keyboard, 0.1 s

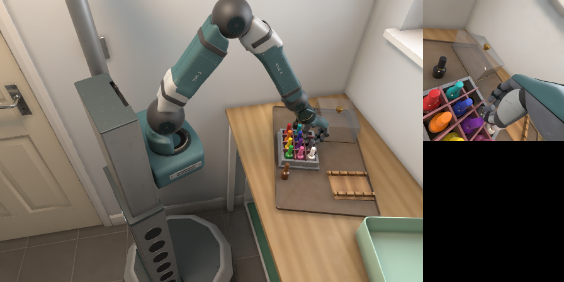R 354 814 806, -4 100 -3, 98 4 20, 22, tips 15 29 124, 22 65 125, 4 66 126. Base. Camera 908, -2 71 70, 100 2 0

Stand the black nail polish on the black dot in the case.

> r10 w1 z8 thumb 0 -6 0 index 0 6 0 middle 0 6 0
